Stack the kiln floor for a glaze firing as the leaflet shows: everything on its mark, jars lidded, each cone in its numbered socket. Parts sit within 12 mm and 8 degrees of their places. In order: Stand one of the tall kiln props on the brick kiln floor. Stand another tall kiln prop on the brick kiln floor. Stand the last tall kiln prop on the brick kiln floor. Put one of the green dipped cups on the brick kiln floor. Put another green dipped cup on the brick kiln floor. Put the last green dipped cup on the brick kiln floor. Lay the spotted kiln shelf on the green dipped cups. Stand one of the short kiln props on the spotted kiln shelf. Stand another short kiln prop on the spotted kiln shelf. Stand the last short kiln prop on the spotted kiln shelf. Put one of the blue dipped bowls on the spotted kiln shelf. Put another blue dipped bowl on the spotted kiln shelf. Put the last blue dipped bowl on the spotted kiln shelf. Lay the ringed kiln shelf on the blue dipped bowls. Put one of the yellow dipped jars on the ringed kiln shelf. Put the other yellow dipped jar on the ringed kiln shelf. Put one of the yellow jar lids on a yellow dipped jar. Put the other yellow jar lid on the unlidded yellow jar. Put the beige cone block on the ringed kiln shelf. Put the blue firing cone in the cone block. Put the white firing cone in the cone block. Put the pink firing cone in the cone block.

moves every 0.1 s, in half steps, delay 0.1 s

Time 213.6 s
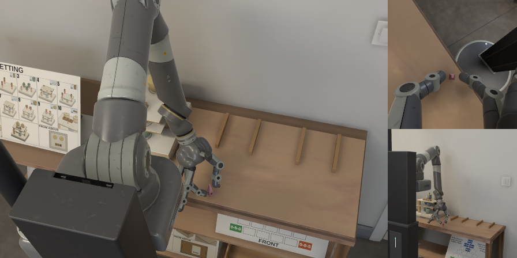C551 R492814440531585457420500441026t500474675i530624657m500524678r470624657e457658471

hold
Rt500503500m500496500
Rt500504500m500495500
Rm500495500
Rt500504500m500495500
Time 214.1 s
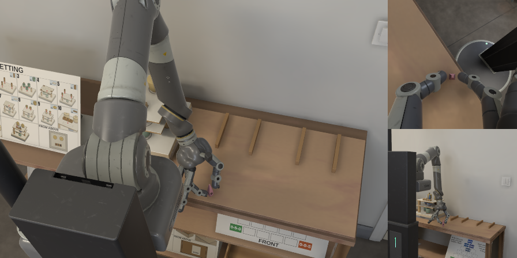C551 R492815440531585457420500440019t500477675i530624657m500520678r470624657e457658471

Rt500504500m500495500
Rt500504500m500495500
Rt500504501m500495500
Rt500504501m500495500
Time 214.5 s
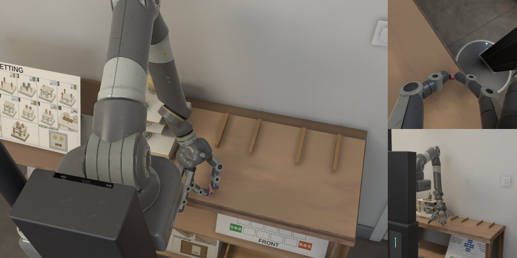C551 R492815440531585457420500440010t500481676i530624657m500515678r470624657e457658471

Rt500501500m500499500
Rt500502498m500494497r500499501
Rt500506497i500496503m500489495r500494505
Rt500509496i500492507m500485493r500493506
